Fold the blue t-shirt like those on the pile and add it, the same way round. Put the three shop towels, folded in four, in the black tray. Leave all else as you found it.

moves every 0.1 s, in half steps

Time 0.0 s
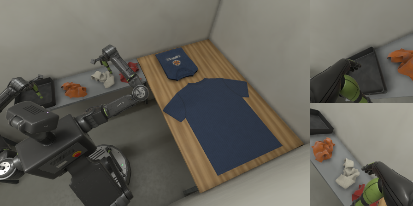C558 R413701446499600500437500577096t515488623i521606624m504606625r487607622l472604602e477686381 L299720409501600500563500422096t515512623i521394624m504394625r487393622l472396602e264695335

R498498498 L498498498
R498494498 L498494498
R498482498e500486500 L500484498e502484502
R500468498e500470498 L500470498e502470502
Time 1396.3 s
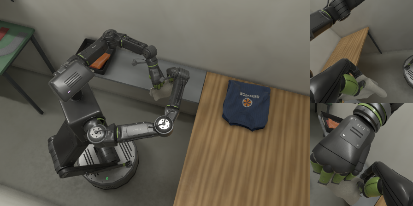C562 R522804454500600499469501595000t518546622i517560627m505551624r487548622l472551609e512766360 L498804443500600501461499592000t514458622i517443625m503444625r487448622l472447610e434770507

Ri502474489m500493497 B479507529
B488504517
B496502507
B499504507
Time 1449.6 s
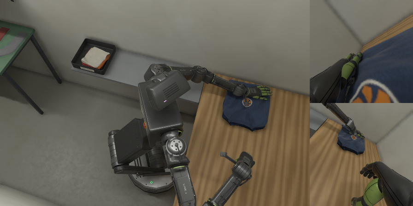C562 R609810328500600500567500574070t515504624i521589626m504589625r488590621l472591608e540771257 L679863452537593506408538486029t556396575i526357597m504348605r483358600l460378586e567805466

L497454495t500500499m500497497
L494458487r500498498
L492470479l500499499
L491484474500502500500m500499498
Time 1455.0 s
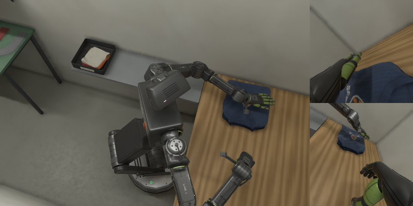C562 R609810328500600500567500574070t515504624i521589626m504589625r488590621l472591608e540771257 L665840424532595503406532493030t556396575i527357597m504347602r482355598l460377585e567800472

L460474485499502508500
L457474481500502507500
L456474480500502507500e500488510
L454476481500502507500e501488509
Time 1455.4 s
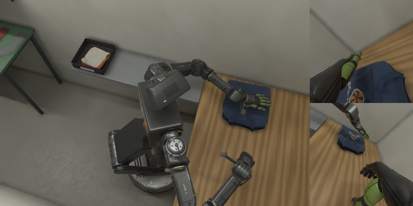C562 R609810328500600500567500574070t515504624i521589626m504589625r488590621l472591608e540771257 L656835420527596502404527494030t556396575i527357597m504347602r482355598l460377585e566799475

L455476478500502507500e502490506
L457478477497502507500e502492503
L458476479497502507500
L459476477500504507500
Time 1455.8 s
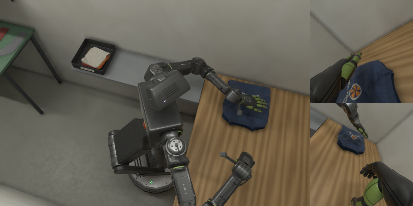C562 R609810328500600500567500574070t515504624i521589626m504589625r488590621l472591608e540771257 L647830415522597501403522496030t556396575i527357597m504347602r482355598l460377585e566797476

L462476478500506507500
L462478478500508507500
L462478478502510506500
L463478475501510504500
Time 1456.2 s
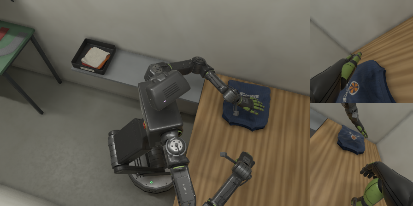C562 R609810328500600500567500574070t515504624i521589626m504589625r488590621l472591608e540771257 L639826410518598500402518501030t556396575i527357597m504347602r482355598l460377585e567795476

L463478475499510506500
L463478475499510506500
L461478473499510506500
L463480472502510506500e509484491
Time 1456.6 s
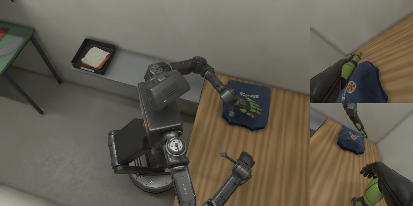C562 R609810328500600500567500574070t515504624i521589626m504589625r488590621l472591608e540771257 L631822404514599499401514509030t556396575i527357597m504347602r482355598l460377585e568794476

L463480472502510506500e510482490
L463480472499510506500
L463482472499510506500
L467482474501510504500
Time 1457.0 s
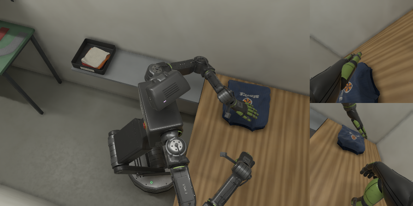C562 R609811328500600500567500574070t515504624i521589626m504589625r488590621l472591608e540771257 L624818398511599498402511515030t556396575i527357597m504347602r482355598l460377585e570791474

L470484475501508504500
L476486480501506504500
L482490486500504503500
L490494493
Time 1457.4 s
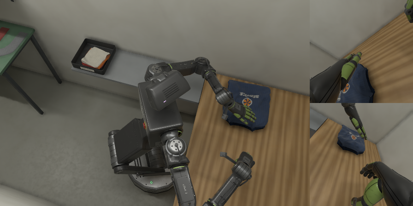C562 R609810328500600500567500574070t515504624i521589626m504589625r488590621l472591608e540771257 L618815393507600498402507521030t556396575i527357597m504347602r482355598l460377585e571790471

hold
L497498502
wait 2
Lt510508504i499505505m500502502
Lt522532520i497512512m500510509r501505505l500501501
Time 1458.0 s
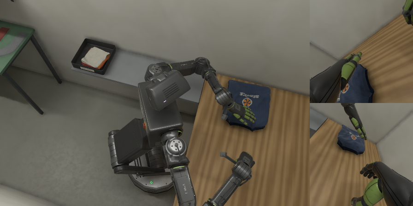C562 R609810328500600500567500574070t515504624i521589626m504589625r488590621l472591608e540771257 L618815392507600498403507521030t556397575i527357597m504347602r482355598l460377585e571790471

Lt513562538i495526521m500525518r503515513l503505507
Lt479584544i496526519m500538519r504527519l508512513
Lt441583528m500534512r504527516l510514513
Lt451553510i499513506r502517508l507509508
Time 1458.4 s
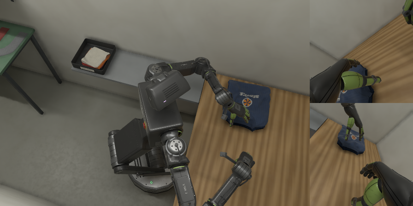C562 R609810328500600500567500574070t515504624i521589626m504589625r488590621l472591608e540771257 L618815392507600498403507521085t547486625i522386621m504386625r487382617l468389597e571790471

Lt470527498r501511504l504506504
Lt489510498l502503502
Lt494504499l501501501
hold
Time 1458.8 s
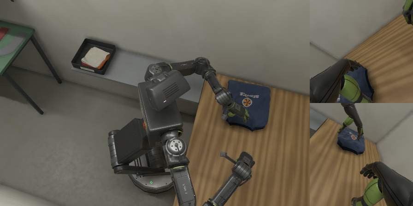C562 R609810328500600500567500574070t515504624i521589626m504589625r488590621l472591608e540771257 L618815392507600498403507521096t517512623i522394624m504393625r488392621l472397603e571790471

hold
hold
hold
hold
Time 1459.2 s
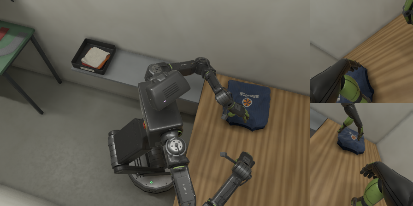C562 R609810328500600500567500574070t515504624i521589626m504589625r488590621l472591608e540771257 L618815392507600498403507521096t515513623i522394624m504393625r488393621l472396602e571790471

hold
hold
hold
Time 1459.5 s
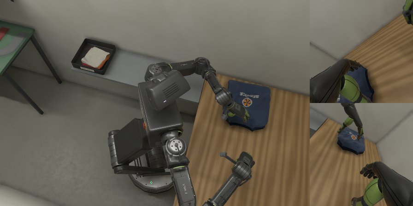C562 R609810328500600500567500574070t515504624i521589626m504589625r488590621l472591608e540771257 L618815392507600498403507521096t515513623i522394624m504393625r488393621l472396602e571790471

hold
hold
hold
hold
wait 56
done
